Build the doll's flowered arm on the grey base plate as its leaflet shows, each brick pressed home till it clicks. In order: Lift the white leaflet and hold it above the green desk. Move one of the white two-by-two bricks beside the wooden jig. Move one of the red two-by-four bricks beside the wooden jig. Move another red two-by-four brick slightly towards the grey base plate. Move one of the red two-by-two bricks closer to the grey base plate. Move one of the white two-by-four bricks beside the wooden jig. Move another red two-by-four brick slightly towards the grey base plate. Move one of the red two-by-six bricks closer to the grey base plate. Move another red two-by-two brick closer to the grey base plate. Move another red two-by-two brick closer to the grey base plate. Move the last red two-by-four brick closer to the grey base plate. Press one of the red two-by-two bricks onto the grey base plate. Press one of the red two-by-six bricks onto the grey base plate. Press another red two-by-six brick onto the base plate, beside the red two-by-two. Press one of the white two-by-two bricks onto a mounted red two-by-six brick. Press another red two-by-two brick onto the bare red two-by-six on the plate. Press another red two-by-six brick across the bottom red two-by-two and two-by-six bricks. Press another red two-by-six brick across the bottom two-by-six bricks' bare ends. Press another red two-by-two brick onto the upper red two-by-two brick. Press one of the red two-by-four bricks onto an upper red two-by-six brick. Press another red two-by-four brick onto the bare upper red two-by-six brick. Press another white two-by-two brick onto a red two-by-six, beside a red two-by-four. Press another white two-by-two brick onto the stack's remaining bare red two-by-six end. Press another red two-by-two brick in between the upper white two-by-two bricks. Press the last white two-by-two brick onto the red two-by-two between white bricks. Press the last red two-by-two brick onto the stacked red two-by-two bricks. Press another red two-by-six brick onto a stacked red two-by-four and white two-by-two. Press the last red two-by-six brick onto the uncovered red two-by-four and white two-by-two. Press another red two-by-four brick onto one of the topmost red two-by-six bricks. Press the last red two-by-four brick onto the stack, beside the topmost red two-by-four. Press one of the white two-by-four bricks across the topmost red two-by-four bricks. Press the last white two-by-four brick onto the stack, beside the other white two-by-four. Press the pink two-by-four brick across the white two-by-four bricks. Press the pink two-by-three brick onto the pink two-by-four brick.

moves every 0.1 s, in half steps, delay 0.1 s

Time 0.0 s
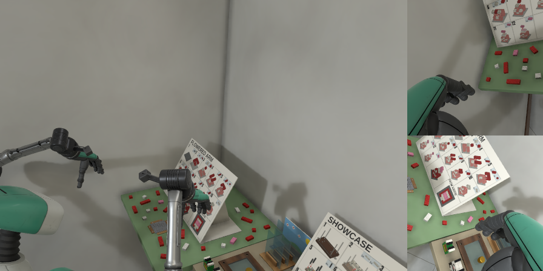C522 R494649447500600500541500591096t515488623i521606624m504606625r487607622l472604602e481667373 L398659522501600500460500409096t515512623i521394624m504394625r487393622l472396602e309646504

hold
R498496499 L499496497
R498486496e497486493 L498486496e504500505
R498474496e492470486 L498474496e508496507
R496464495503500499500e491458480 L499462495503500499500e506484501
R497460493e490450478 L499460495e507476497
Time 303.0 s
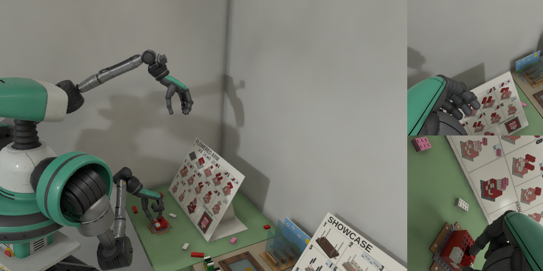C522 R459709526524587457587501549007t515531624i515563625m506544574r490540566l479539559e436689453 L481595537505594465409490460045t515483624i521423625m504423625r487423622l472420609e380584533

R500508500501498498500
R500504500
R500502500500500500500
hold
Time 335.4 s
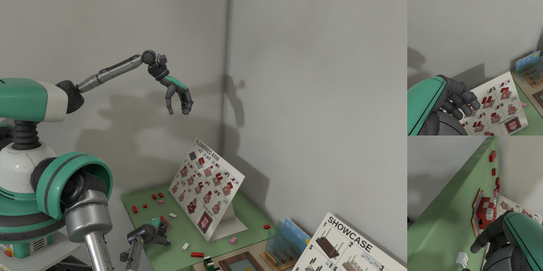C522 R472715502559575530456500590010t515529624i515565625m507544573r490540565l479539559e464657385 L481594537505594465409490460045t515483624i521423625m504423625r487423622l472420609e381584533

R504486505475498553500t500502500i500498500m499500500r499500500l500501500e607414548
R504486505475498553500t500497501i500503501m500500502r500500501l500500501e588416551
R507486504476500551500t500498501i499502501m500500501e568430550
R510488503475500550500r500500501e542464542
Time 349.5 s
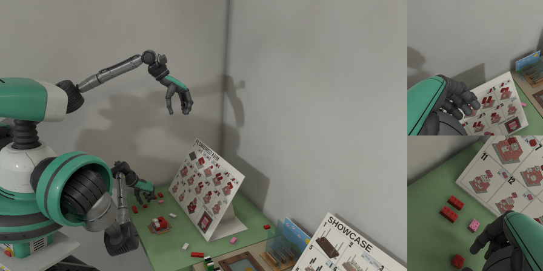C522 R443712560502600501587498549010t515529624i516565625m506543574r490540566l479539560e438683466 L481595537505594465409490460045t515483624i521423625m504423625r487423622l472420609e380584533

R499516506
R499520502
R500522500
R498518499
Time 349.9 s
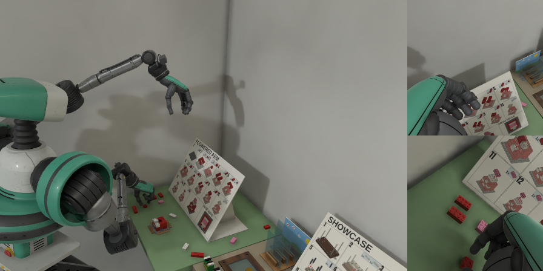C522 R442716561501600500587499550010t515529624i516565625m506543574r490540566l479539560e437683466 L481595537505594465409490460045t515483624i521423625m504423625r487423622l472420609e380584533

R500510500
R500502500
hold
Rt500506499i500494499m500500499r500500499l500501499
Rt501512497i501489497m500500497r500500497l500500497
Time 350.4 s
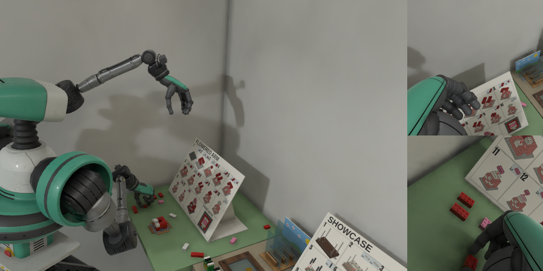C522 R442718561501600501587499550010t515529624i516564625m506543574r490540566l479539560e437683466 L481595537505594465409490460045t515483624i521423625m504423625r487423622l472420609e380584533

Rt501513496i502487496
R500502500500502500500t500508498i501493498m500500497r500500497l501500497
Ri501493498m500500497r500500497
R500502500500502500500m500500497l501501498
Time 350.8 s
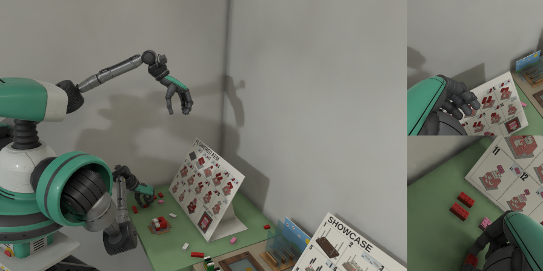C522 R443718561501600501587499549003t515534623i516560624m506543571r490540562l479539556e437683466 L481595537505594465409490460045t515483624i521423625m504423625r487423622l472420609e380584533

Rm500500497r500500497l500500498
Rt501508498i501492498m500500497l500500498
hold
Rm500500497r500501498l500501498
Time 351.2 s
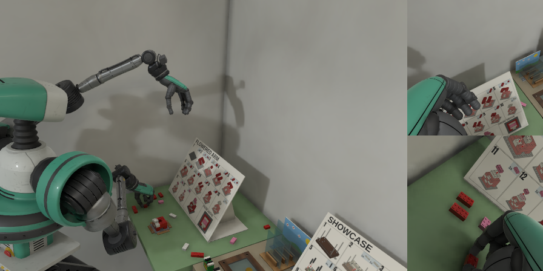C522 R443718561501600501587499549003t515534623i516560624m506544567r490540559l479539553e437683466 L481595537505594465409490460045t515483624i521423625m504423625r487423622l472420609e380584533

hold
hold
R500486500m500501498r500501499l500501499
R505470496
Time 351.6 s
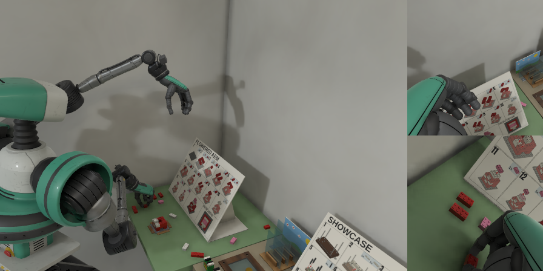C522 R443718561501600501587499549003t515534623i516560625m506544564r490541558l478540552e437683466 L481595537505594465409490460045t515483624i521423625m504423625r487423622l472420609e380584533

R517452480e520500491
R533450457500502500500t501509498i501491497r500501499l500501499e532506475
R547460433e536512452
R558474418500504500500e539514432
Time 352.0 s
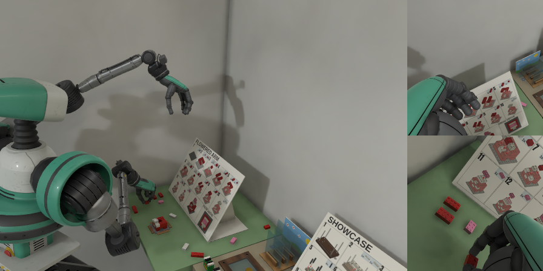C522 R447709556501600501588499548004t515534624i516560625m506545563r490542556l478542551e443685461 L481595538505593465409490460045t515483624i521423625m504423625r487423622l472420609e380584533

R565480411
R564486413498502499500
R556492422
R546498435498502499500
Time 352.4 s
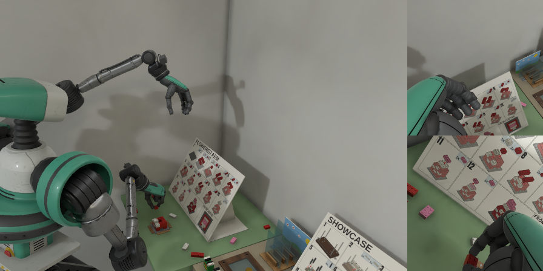C522 R460705537501600501589498547004t515534624i516560625m506545563r490542556l478542550e450686444 L481595537505593465409490460045t515483624i521423625m504423625r487423622l472420609e380584533

R531506456
R520510475
R509508489
hold
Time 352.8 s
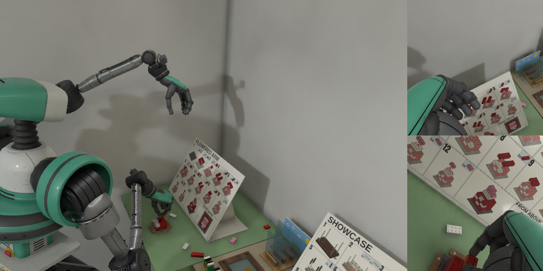C522 R466706529502600501589498546004t515534624i516560625m506545563r490542556l478542550e452686437 L481595537505593465409490460045t515483624i521423625m504423625r487423622l472420609e380584533

hold
hold
R499510497
R501520498499498502500
R501518498
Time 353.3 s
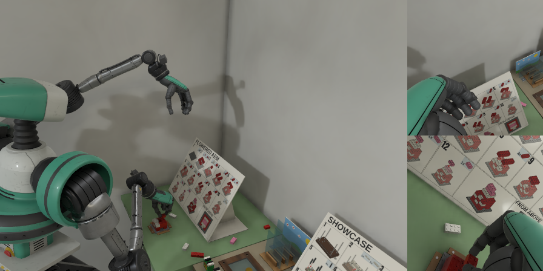C522 R466707528501600500589499546004t515534624i516560625m506545563r490542556l478542550e452687436 L481595537505593465409490460045t515483624i521423625m504423625r487423622l472420609e380584533

R500508500
R500504500
hold
R497502498
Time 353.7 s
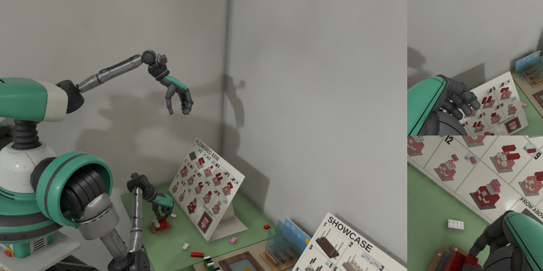C522 R467709529501600500588499547004t515534624i516560625m506545563r490542556l478542550e452687435 L481595537505594465409490460045t515483624i521423625m504423625r487423622l472420609e380584533

R495502497
R493502496
R493502496
R495502497500500500500
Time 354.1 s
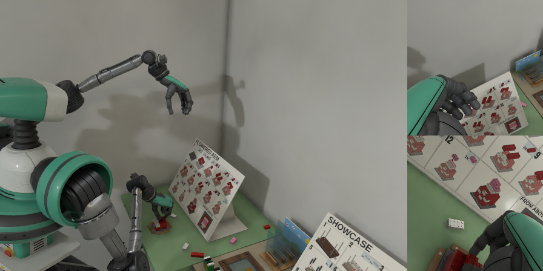C522 R466709528501600500588499547003t515535624i516561625m506545563r490542556l478542550e451687435 L481595537505593465409490460045t515483624i521423625m504423625r487423622l472420609e380584533

hold
hold
R498502499t501504499i501495499
R502502501t500499500i500499500
Ri500501500
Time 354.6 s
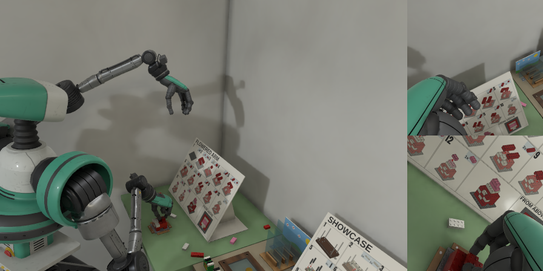C522 R466709528501600501588499547003t515535624i516562625m506545563r490542556l478542550e451687435 L481595537505593465409490460045t515483624i521423625m504423625r487423622l472420609e380584533

R501500498t500499500i500502500
R501496498t500498500i500502500
R500490500t500497500i500503500
R500478500t500497500i500502500e509496508
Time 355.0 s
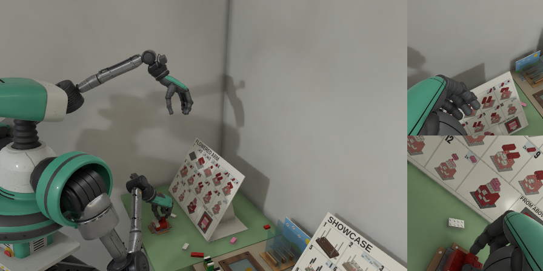C522 R466709528501600500588499547007t515533624i516564625m506545563r490542556l478542550e451687435 L481595537505593465409490460045t515483624i521423625m504423625r487423622l472420609e380584533

R502468501501500498500i500501500
R513468506505500491500t500497500m500499505r500500503l501498504
R521476508508500486500i500501500m500498507r500499504l500499503
R521484508508500484500t500497500m500499508r500500505l501498505
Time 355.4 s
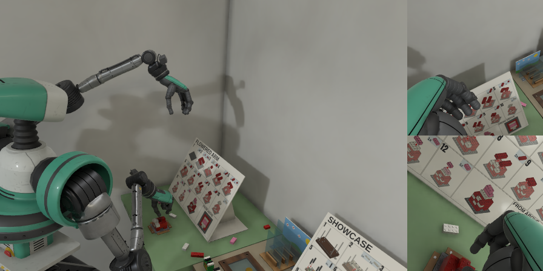C522 R468703529505600503588494547010t515529624i516565625m506544565r490542558l478541552e454686436 L481595537505593465409490460045t515483624i521423625m504423625r487423622l472420609e380584533

R516490505507500485500r500500504l500499503
Rm500501504r500500504
Rm500500502l500500502
Rm500500502
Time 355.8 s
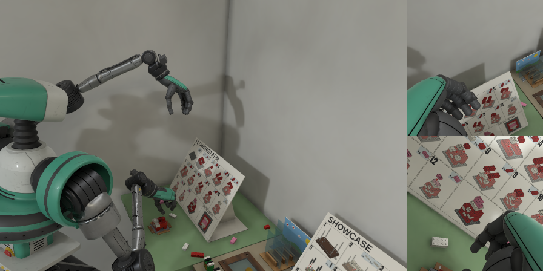C522 R471702530513599506587486546013t515527624i516567625m506543572r490542563l478540556e455685435 L481595537505594465409490460045t515483624i521423625m504423625r487423622l472420609e380584533

Rt500500501r500499501
Rr500499501l500500502
R497510501r500499501
R496522502503500499500r500499501
R496526502l501500501
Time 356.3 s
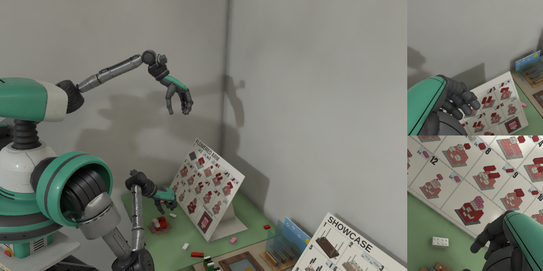C522 R470703530513599507587486546013t515527625i516567625m507543574r490541565l478539559e454685434 L481595537505594465409490460045t515483624i521423625m504423625r487423622l472420609e380584533

R500526500
R503524499
R503526499t500498500
R504526498
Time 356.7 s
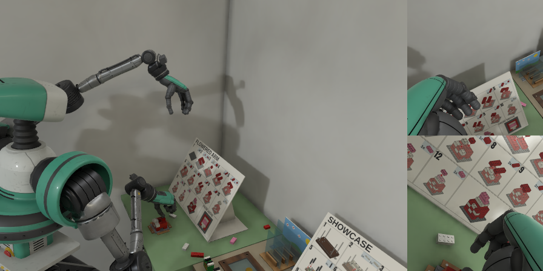C522 R470707530513599508587485546011t515529624i516567625m507543574r490540566l479539560e454686433 L480594537505594465409490460045t515483624i521423625m504423625r487423622l472420609e380584533

R503522499t500496501
R503504499t500495501
R502486501t500494501
R505484503t499493501
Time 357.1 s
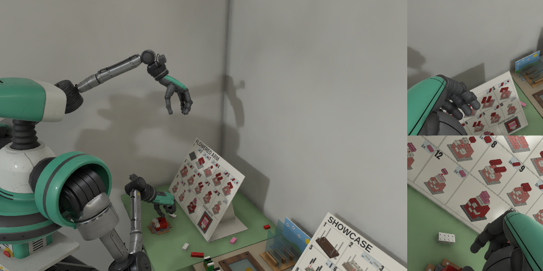C522 R470707530512599507587486546011t516529624i516567625m507543574r490540566l479539560e454686434 L481595537505594465409490460045t515483624i521423625m504423625r487423622l472420609e380584533

R508492502t499497501
R507514500t500501500e508496495
R505528499
R503524499t500502500
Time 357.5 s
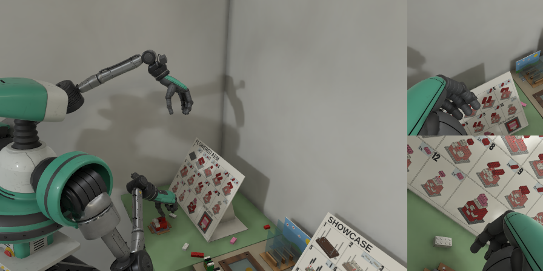C522 R472706531513599508587485546015t515525624i516567625m507543574r490540566l479539560e455685433 L481594537505594465409490460045t515483624i521423625m504423625r487423622l472420609e380584533

R504520498
R504504500t500501501
R502488501
R497486501
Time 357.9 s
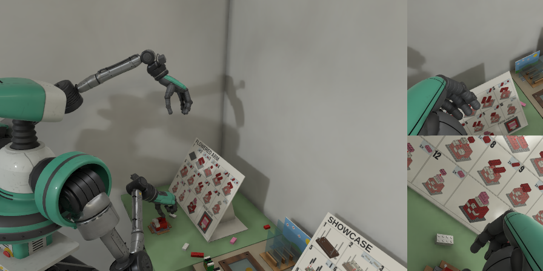C522 R471706530512599507587486546013t515527624i516567625m507543574r490540566l479539560e454685434 L481595537505594465409490460045t515483624i521423625m504423625r487423622l472420609e380584533

R490494497
R491516495
R499530497
R504528498t500499500
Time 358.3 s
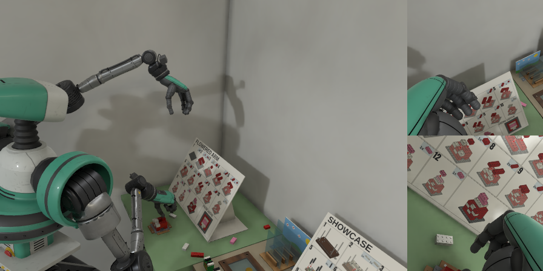C522 R470706530513599508587485546012t515528624i516567625m507543574r490540566l479539560e454686433 L481594537505594465409490460045t515483624i521423625m504423625r487423622l472420609e380584533

R504524498
R504506500t500496501
R503488502
R502476501t499495501
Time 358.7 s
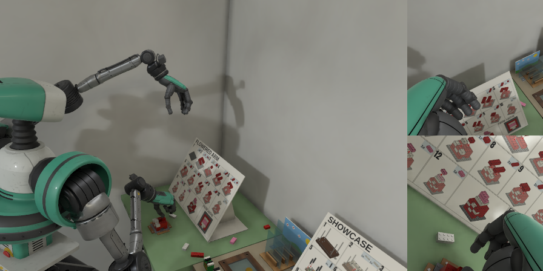C522 R470706530512599508587486546012t516528624i516567625m507543574r490540566l479539560e454686434 L481595537505594465409490460045t515483624i521423625m504423625r487423622l472420609e380584533

R501470498498500499500t500498500
R499480497t500501500
hold
hold
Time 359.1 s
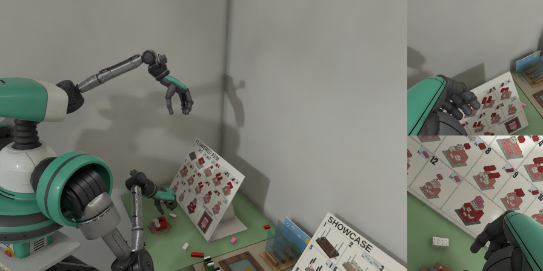C522 R471702530513599507587486546014t515526625i516567625m507543574r490540566l479539560e454686435 L481594537505594465409490460045t515483624i521423625m504423625r487423622l472420609e380584533

R502500501
hold
hold
R508492486500506500500t500494500i500506500
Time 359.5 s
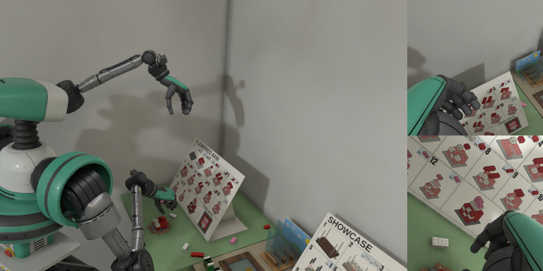C522 R471702530513599507587486546013t515527625i516567625m507543574r490540566l479539560e454685435 L481595537505593465409490460045t515483624i521423625m504423625r487423622l472420609e380584533

R521488468501512503500t500489500i500511500e509496485
R541496443499520506500t500487500i500513500e511494462
R558508423498526508500e508492444
R567516407498532508500e502490431
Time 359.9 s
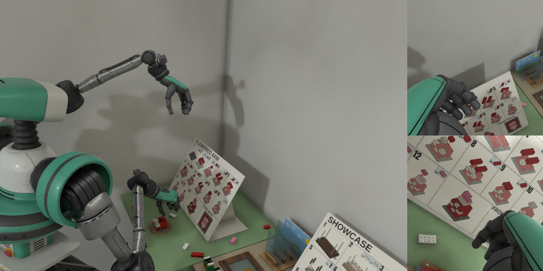C522 R477701521510599505592488537030t515516625i516578625m507543574r490540566l479539560e456684427 L481595538505593465409490460045t515483624i521423625m504423625r487423622l472420609e380584533

R571520401498534508500e499488427
R574522400498534508500i499500500
R574522400498534508500
R567522407498532508500
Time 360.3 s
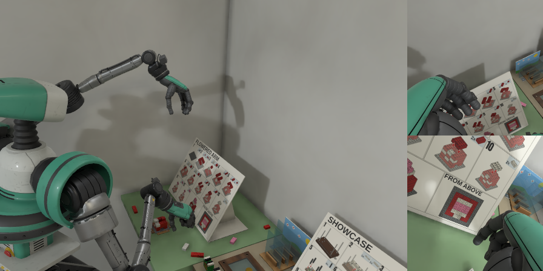C522 R492705500505600503599495513034t515513625i515581625m506543574r490540566l479539560e455682412 L481595537505593465409490460045t515483624i521423625m504423625r487423622l472420609e380584533

R557524420496528507500
R540524445497522505500
R521524468499514502500e497496486
R508514486498506499500e500496493
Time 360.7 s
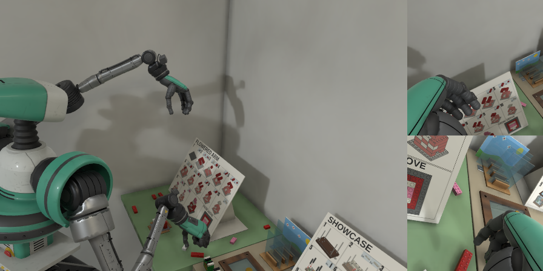C522 R502710486500600501600500495034t515513625i515580625m506543574r490540566l479539560e452680406 L481594537505593465409490460045t515483624i521423625m504423625r487423622l472420609e380584533

R503504495498502499500
hold
hold
R498504508
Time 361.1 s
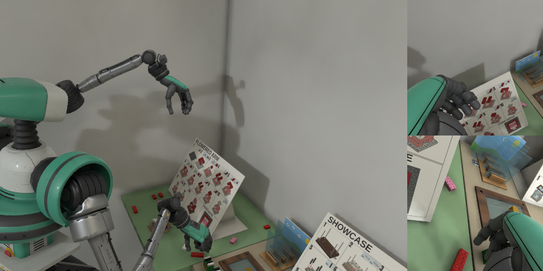C522 R503711484501600501600499493034t515513625i515580625m506543574r490540566l479539560e452680406 L481595537505594465409490460045t515483624i521423625m504423625r487423622l472420609e380584533

R496508514
R497514512499500502500
R498518503
R500520500
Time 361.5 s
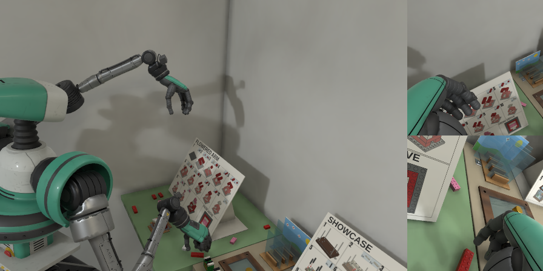C522 R503713487500600500600500493034t515513625i515580625m506543574r490540566l479539560e452681407 L481595538505594465409490460045t515483624i521423625m504423625r487423622l472420609e380584533

R498522499
R498518499
R500510500
hold
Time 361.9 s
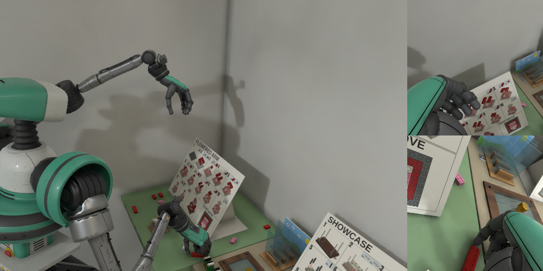C522 R502717486500600500600500493034t515513625i515580625m506543574r490540566l479539560e451681407 L481595537505594465409490460045t515483624i521423625m504423625r487423622l472420609e380584533

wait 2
Rt500505500i501495501
hold
R500504500500500500500t500505500i501495500
R499504502t500505500i500493500
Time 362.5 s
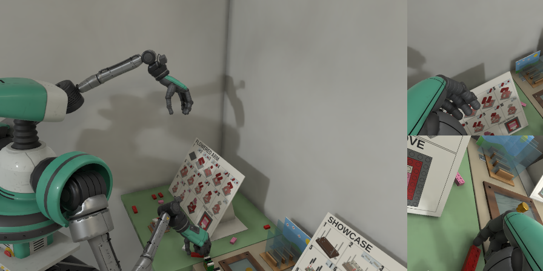C522 R503717486501600500600499493029t515516625i515578626m506543574r490540566l479539560e451681407 L481595537505594465409490460045t515483624i521423625m504423625r487423622l472420609e380584533

Rt500501499i500497499
Rt501505499i501493499l500500499
Rt501509498i502488498m500500497r500500497l500500497
Rt501512498i502487498
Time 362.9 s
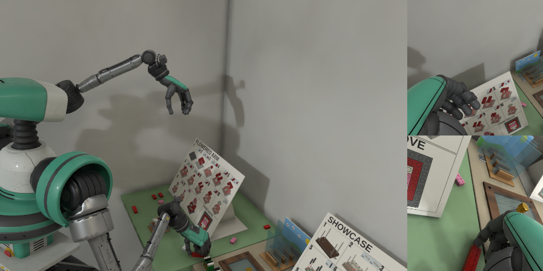C522 R503717487501600500600499493028t515517624i515577625m507543574r490540566l479539559e451681407 L481595537505593465409490460045t515483624i521423625m504423625r487423622l472420609e380584533

Rm500500497r500500497l501500497
Ri501487498m500500497r500500497l501501498
R498500499m500500497l501501498
R497484501499498502500m500500497r500500497l500500498
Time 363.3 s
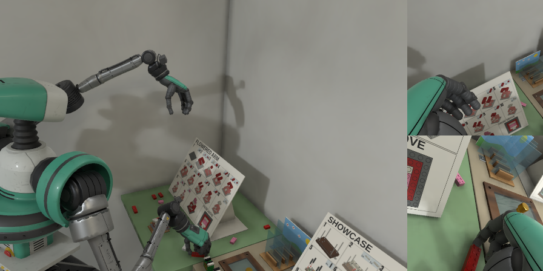C522 R503717487501600500600499493027t515518624i515576625m507543569r491540561l479540555e451681407 L481595537505594465409490460045t515483624i521423625m504423625r487423622l472420609e380584533

R492466505500496500500
R474454528500486500500m500500497r500500497l500500498
R450454552500478500500e520502528
R431466573500472500500e519506542
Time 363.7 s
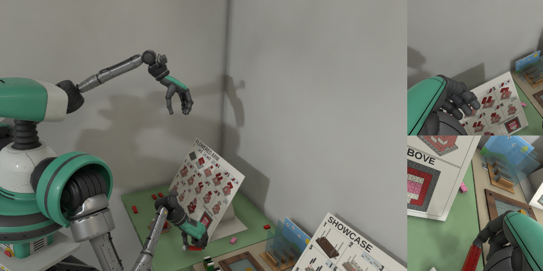C522 R497709492501600500600499503027t515518624i515576625m507543565r491540558l479540553e453682410 L481594537505594465409490460045t515483624i521423625m504423625r487423622l472420609e380584533

R420480583500470500500m500501498r499501499l500501498
R417486588500468500500
R417486588502468501500
R415486587502468501500m500501499r500502499l500501499
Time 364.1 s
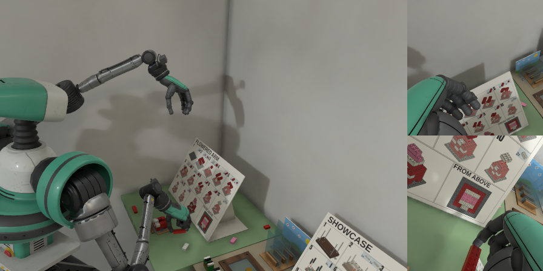C522 R480706510501600500597499525027t515518624i515576625m507544564r490541557l478541551e454685423 L481595537505594465409490460045t515483624i521423625m504423625r487423622l472420609e380584533

R416488585502470501500
R423492577502472501500e493506566
R436496567502476501500
R456504546502482501500
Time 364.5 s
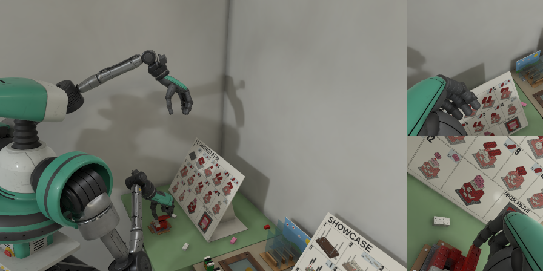C522 R464704527501600500590499544028t515518624i515576625m507545563r490542556l478542551e453686437 L481595538505594465409490460045t515483624i521423625m504423625r487423622l472420609e380584533

R472512527501488503500
R487510511
R496504502500498500500
R500500500
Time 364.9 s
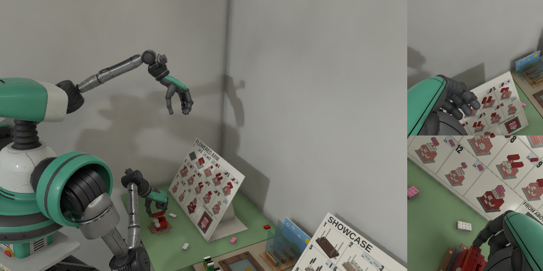C522 R460706530500600500587500549028t515518624i515576625m507545563r490542556l478542551e451687439 L481595537505594465409490460045t515483624i521423625m504423625r487423622l472420609e380584533

hold
R500500500502500501500
R501504498
R499508497
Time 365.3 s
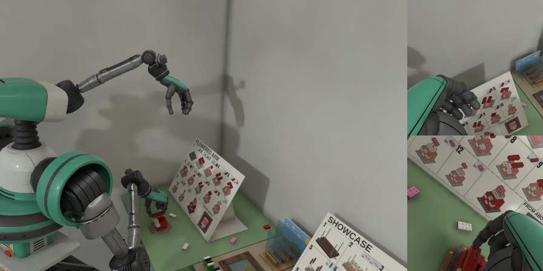C522 R460706531500600500587500549028t515518624i515576625m507545563r490542556l478542551e451687439 L481595537505593465409490460045t515483624i521423625m504423625r487423622l472420609e380584533

R499510497
R501512498
R502510497
R503506495
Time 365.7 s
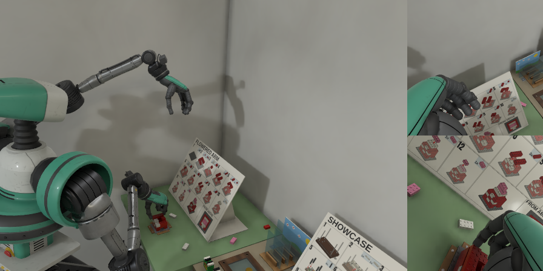C522 R461709530500600500587500549028t515518624i515576625m507545563r490542556l478542551e451687437 L481595537505593465409490460045t515483624i521423625m504423625r487423622l472420609e380584533

R502504497
hold
R502502501
R505502503
